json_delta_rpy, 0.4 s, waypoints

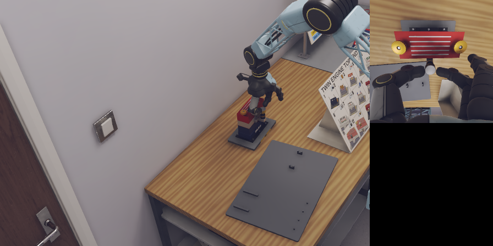R 748 -46 150, 1 -5 -100, 8 -100 5, 23, tips 0 -26 157, 30 95 176, 0 21 159, -30 95 176. Camera -174 1180 1424, 58 -50 -65, -73 -66 -14

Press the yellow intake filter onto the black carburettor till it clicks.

{"arm": {"position": {"x": -0.1, "y": -0.1, "z": 74.0}, "rotation": {"roll": -0.1, "pitch": 0.5, "yaw": 0.0}, "grip": 0.23, "thumb": {"thumb_x": 0.0, "thumb_y": -3.4, "thumb_z": 1.1}, "index": {"index_x": 0.0, "index_y": 23.7, "index_z": -13.7}, "middle": {"middle_x": 0.0, "middle_y": 7.0, "middle_z": 1.1}, "ring": {"ring_x": 0.0, "ring_y": 27.0, "ring_z": -16.2}}}
